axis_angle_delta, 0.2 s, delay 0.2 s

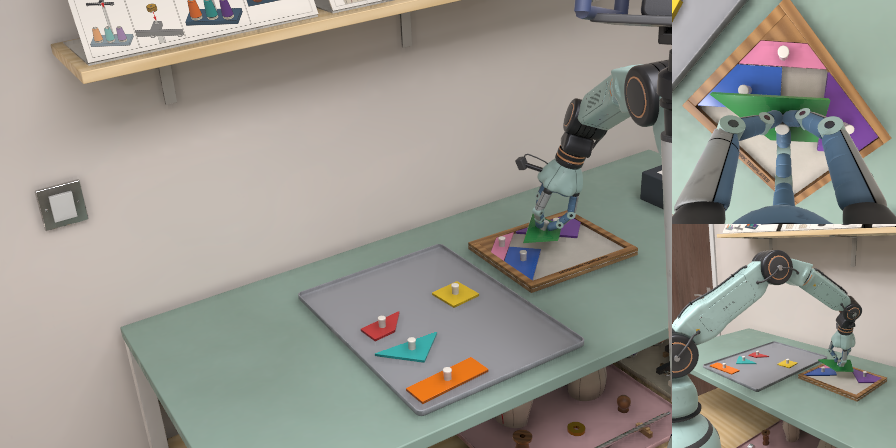R 614 -153 82, 23 23 -95, 28 -95 -17, 8, tips 0 -10 144, 7 3 144, -15 8 146. Base. Camera -688 1005 965, 80 -40 -45, -49 -87 -9

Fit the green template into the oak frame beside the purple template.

position: -1.4 -2.4 -0.9; rotation: -0.21 0.10 0.97 3.3; gripper: 0.0; thumb: 0.0 0.5 -0.2; index: -0.5 -0.1 -0.3; middle: 1.3 -0.8 -0.7
